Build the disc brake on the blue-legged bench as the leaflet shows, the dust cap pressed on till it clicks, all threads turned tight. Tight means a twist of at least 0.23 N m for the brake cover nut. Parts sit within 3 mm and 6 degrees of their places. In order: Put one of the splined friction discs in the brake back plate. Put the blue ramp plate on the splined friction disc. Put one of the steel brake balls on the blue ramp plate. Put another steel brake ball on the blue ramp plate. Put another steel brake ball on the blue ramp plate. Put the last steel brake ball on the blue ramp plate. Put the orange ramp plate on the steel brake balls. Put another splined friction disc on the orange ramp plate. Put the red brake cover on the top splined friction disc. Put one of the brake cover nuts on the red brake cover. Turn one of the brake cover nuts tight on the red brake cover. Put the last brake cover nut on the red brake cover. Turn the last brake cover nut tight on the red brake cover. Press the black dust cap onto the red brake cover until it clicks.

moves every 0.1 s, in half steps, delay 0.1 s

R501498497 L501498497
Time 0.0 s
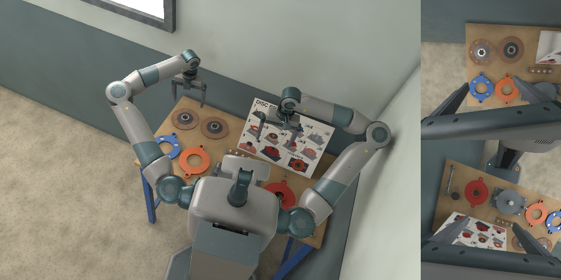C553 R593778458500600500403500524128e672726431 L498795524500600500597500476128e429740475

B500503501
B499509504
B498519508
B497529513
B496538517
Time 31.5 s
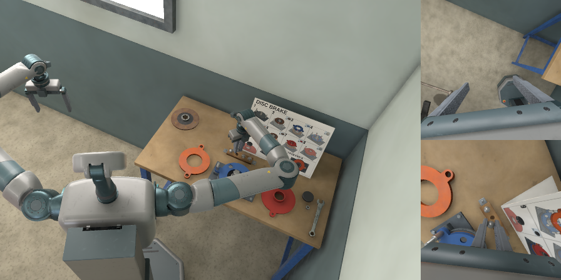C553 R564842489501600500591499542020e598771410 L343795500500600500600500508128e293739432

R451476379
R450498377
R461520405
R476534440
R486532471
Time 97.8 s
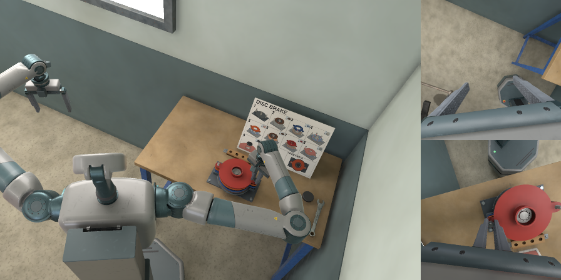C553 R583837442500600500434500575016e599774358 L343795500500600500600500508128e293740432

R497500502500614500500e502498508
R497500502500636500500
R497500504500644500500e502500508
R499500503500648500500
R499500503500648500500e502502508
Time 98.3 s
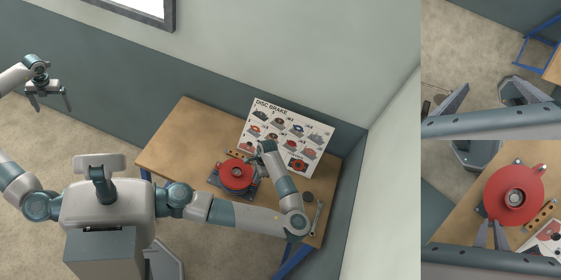C553 R582837442500600500507500600016e599773359 L343795500500600500600500508128e293740432

R501500502500648500500
R501500502500648500500
R501500502500648500500e502500503
R503500501500648500500
R503500501500648500500
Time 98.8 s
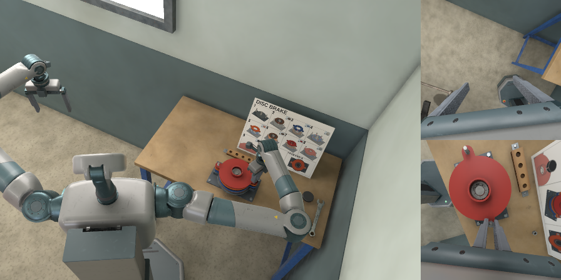C553 R583837443500600500588500547016e599773359 L343795500500600500600500508128e293740432

R503500501500648500500e501502506
R504500500499648498500
R503500498499648498500
R503500498499648498500e502500499
R503500498501648497500
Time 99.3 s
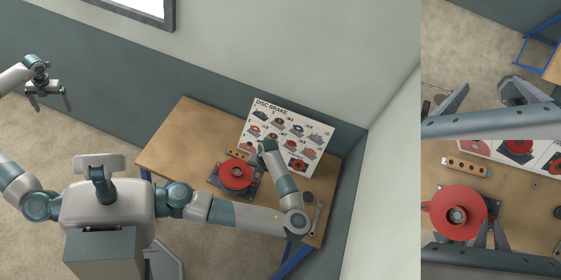C553 R583837443500600500591500458016e599772359 L343795500500600500600500508128e293740432

R503500496499648498500
R503500496499648498500e501500502
R502500495499648498500
R500500496499648498500
R500500496499648498500e501502502
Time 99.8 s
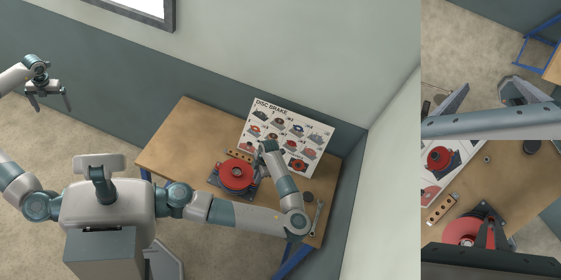C553 R584837442500600500513500401016e599772359 L343795500500600500600500508128e293740432

R500500496499648498500
R498500497499646498500
R498500497499614498500
R499500498499570498511
hold
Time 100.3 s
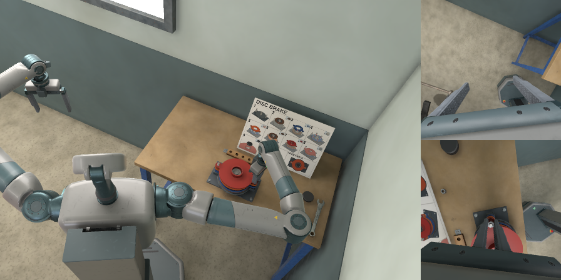C553 R584837442500600500421500438017e599771358 L343795500500600500600500508128e293740432

hold
R498498497500472500500e501508502
R498496497500424500500
R498496497500382500500
R499498498500360500500e501504506
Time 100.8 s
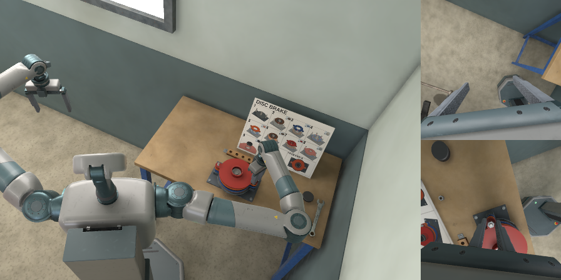C553 R584837442500600500430500428027e599772358 L343795500500600500600500508128e293740432

R497498499500352500500
R497498499500350500500e501506506
R499498498500350500500
R499498498500350500500e501506502
R499498498501348502500
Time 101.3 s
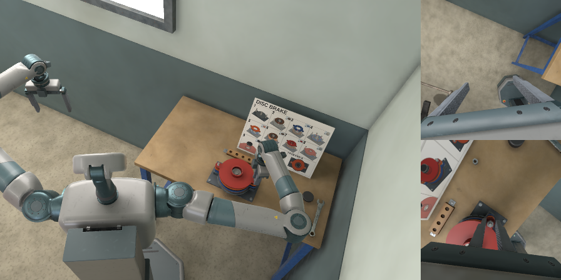C553 R584837442500600500514500401027e599772358 L343795500500600500600500508128e293740432

R499498498500348500500
R497498499500348500500e501502506
R497498499500350500500
R497498499500350500500e501506506
R499498498500348500500
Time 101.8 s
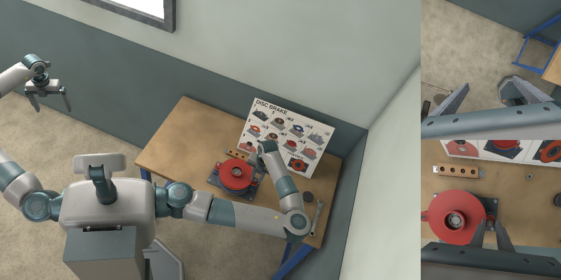C553 R584837442500600500596500471027e599772358 L343795500500600500600500508128e293740432

R499498498500348500500e501506502
R499498498500348500500
R497498499500350500500
R497498499498350501500e503506505
R497498499498348501500
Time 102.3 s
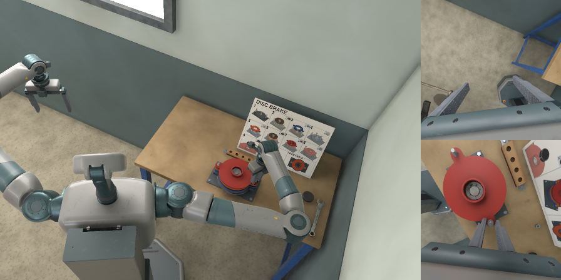C553 R584837442500600500580499560027e599773358 L343795500500600500600500508128e293740432

R499498498500348500500
R499498498500348500500e501500502
R499496498500350500500
R497496499500350500500e502504503
R497498499500348500500
